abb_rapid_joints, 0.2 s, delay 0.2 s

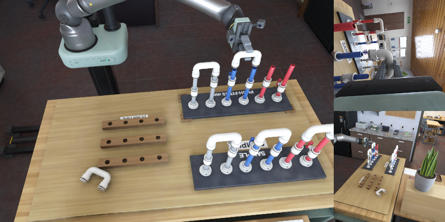R joints -73 61 0 52 -97 74 23, 470 665 272, 100 0 1, -1 -1 100, 20. Torso joints 527. Base. Camera 1077 370 803, -60 2 -80, 8 100 -4
MoveAbsJ [-72.6,60.5,0.3,51.7,-97.2,74.5,23.5], vmax, fine, tool0;
g_MoveTo 19.8;
Set_torso [526.9];
Set_base [0.0,0.0,0.0];

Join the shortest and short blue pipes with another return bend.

MoveAbsJ [-72.8,61.6,0.0,51.3,-97.5,74.5,24.0], vmax, fine, tool0;
g_MoveTo 0.0;
